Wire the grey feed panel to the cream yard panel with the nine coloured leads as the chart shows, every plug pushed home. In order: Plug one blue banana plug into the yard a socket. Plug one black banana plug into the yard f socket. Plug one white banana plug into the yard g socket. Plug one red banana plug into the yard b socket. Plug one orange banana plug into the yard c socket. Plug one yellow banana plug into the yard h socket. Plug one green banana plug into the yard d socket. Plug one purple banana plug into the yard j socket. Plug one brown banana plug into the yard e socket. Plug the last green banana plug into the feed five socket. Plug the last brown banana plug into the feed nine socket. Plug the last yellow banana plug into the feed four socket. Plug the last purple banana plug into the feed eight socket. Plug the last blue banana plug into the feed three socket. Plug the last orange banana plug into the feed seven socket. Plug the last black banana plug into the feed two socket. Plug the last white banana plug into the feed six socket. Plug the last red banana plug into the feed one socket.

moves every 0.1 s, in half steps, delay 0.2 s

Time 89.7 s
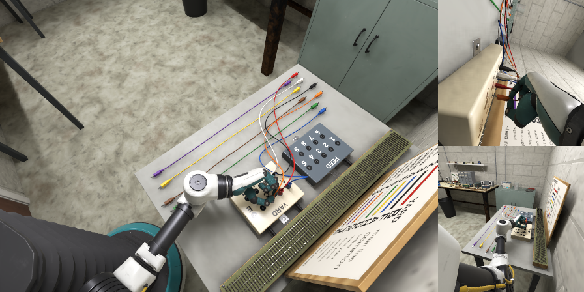C561 R532653291577538450560481578000t516536607i519551608m507545562r490543556l478542551e434634232

Rt502509495i501492495
Rt502510495i502491494
Rt502512494i501490493
Rt502513493i499489492
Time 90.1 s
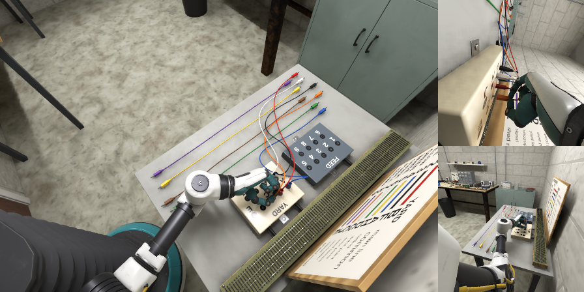C561 R533653291577540450560481578000t517536606i523551608m507545562r490543556l478542551e434634233

Rt503513493i502488492
R496500498
R496502498
R496506498
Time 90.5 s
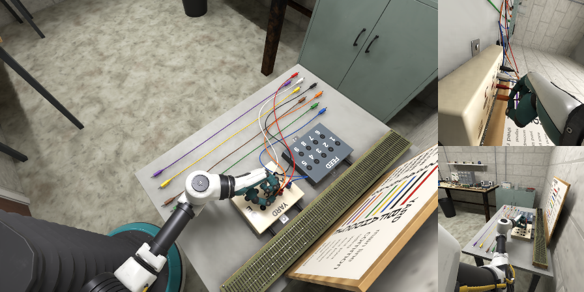C561 R532654291577540450560482578000t516537606i519551608m507545562r490543556l478542551e434634232

R497512497
R497518497
R497518497
R495520496
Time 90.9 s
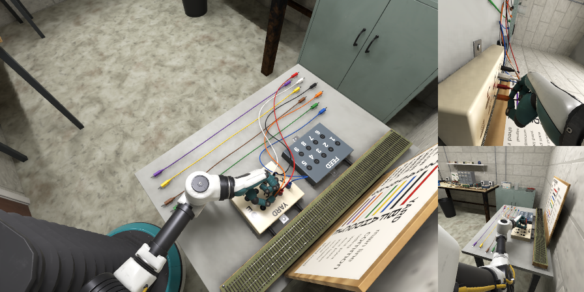C561 R532655291577540450560481578000t516537606i519551608m507545562r490543556l478542551e434634232

R495522496
R495524496
R495524496
hold
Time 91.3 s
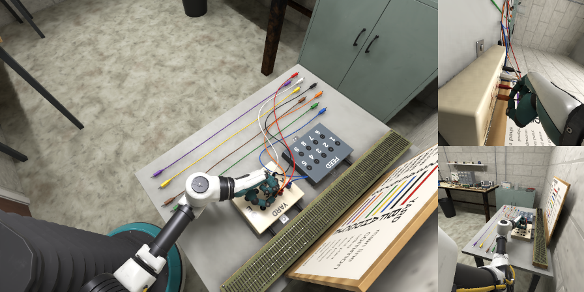C561 R532656291577540450560481578000t516537606i519552608m507545562r490543556l478542551e434634232

hold
R496508498
R498500499
R498494499
R498492499
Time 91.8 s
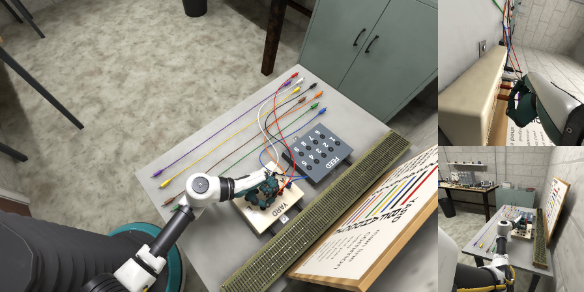C561 R532656291577540450560481578000t516537606i519552608m507545562r490543556l478542551e434634232

R497492501
R497492501
hold
hold
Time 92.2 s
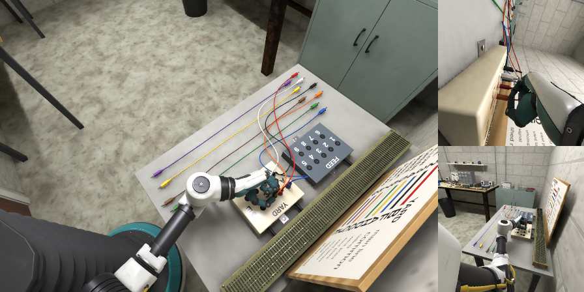C561 R533656291577540450560482578000t516537606i519551608m507545562r490543556l478542551e434634232

R496496500t502511493i502490493m500500501r500500501l501499500
Rt502505497i501498497m500500502r500499502l501498503
Rt501498499i499507499m500499507r500499505l501498506
R493492501t501496500i499510500m500497509r500498505l501498507
R484484506500498504500t500495501i498510501m499498508l500499505
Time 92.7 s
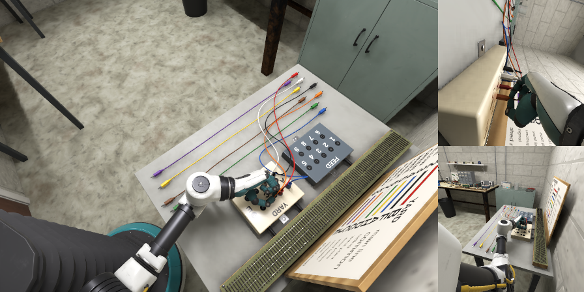C561 R532656291577540450560482578000t517537606i519553607m507544565r490542558l479540554e434634232

R472476510500494511500t500496501i499507501m499500505r500500502l500499503
R453470515497484527500t500499500i499502500r500500502
R436472518494474541500i500499500r500500502
R423478522494468550500m500501501r500500502
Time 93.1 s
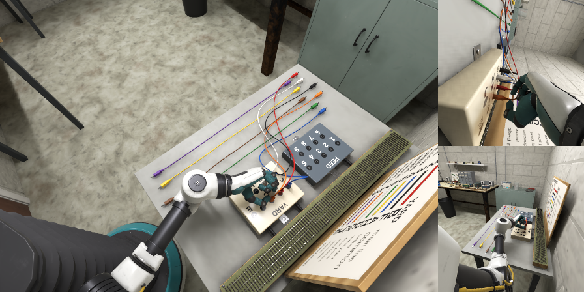C561 R528653293576546453558487581006t517532606i518563608m506543573r490541563l479539559e432635231

R419486522495466552500r500500502
R419492522495466552500
R420496520495466552500r500499501
R420502520493466552500r500499501
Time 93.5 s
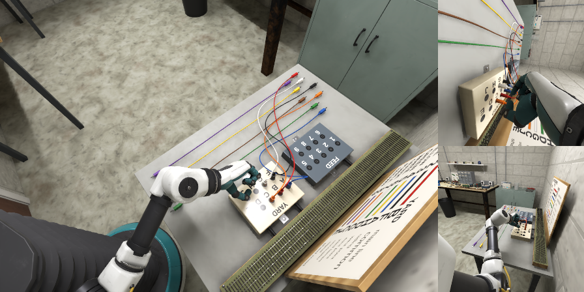C561 R512651298565569468539506592005t518533606i518562608m506543574r490541565l479539559e429636230

R422504519493466552500
R422506519495466554500
R422506519495468554500
R421510519495468554500
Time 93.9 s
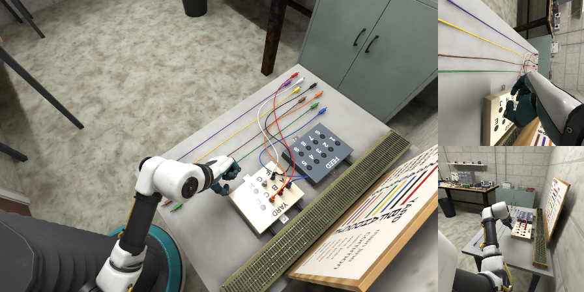C561 R496653302545587478512519597005t518533606i518562608m506544574r490540566l479539559e432635230

R421512517495468554500
R421514517495466554500
R424516516493468552500
R425520518493468553500
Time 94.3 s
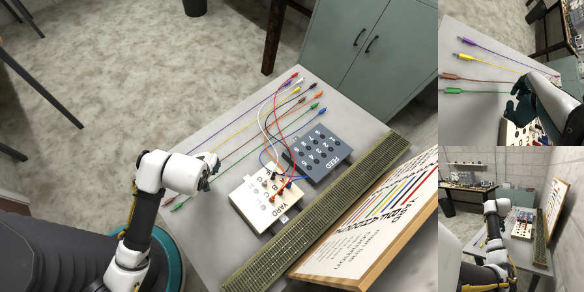C561 R480656306517597481481522596005t518533606i518562608m506544574r490540566l479539559e437632232

R423522518493468553500
R426524516495468554500
R426528516495470552500
R435530514495472548500
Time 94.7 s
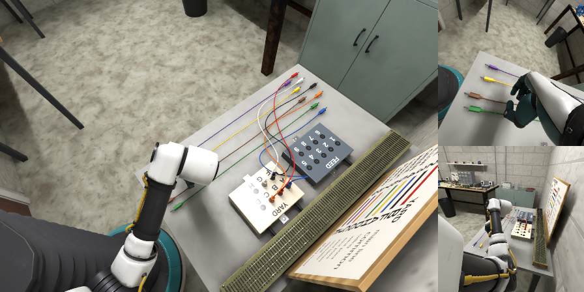C561 R466659308491597478457516589005t518533606i518562608m506544574r490540566l479539559e439631236

R445530512494476539500
R458532508497484527500
R470530505497492516500
R482520501
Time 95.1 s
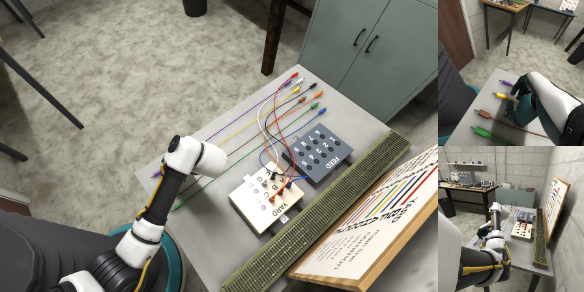C561 R452666311466589471437502578005t518533606i518562608m506544574r490540566l479539559e438629245

hold
hold
hold
R498508499500498500500
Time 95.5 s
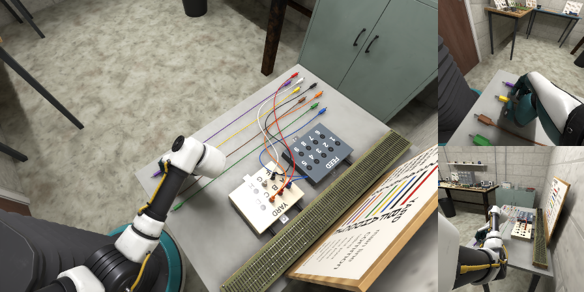C561 R450669311464588470436500577005t518533606i518562608m506544574r490540566l479539559e437629246

R498518499
R498522499
R498520499501500498500
R498516499
R498512499
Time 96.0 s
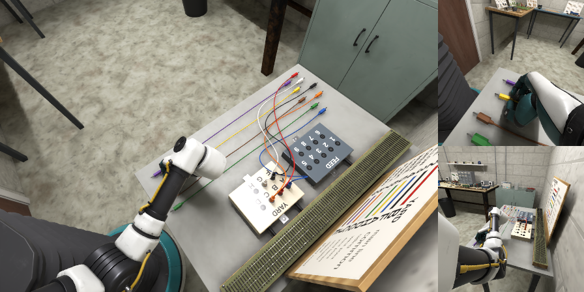C561 R450673311464588469436500577005t518533606i518562608m506544574r490540566l479539559e437629247

R498508499
R498506499500500500500t499500501
hold
hold
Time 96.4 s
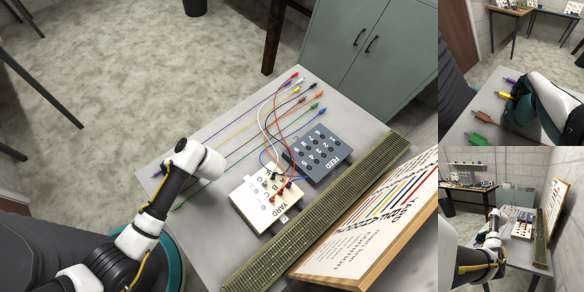C561 R450674311465589470436500576005t518533606i518561607m506544574r490540566l479539559e437629247

Rt499504501i500496501
R496506498
hold
Ri500496500
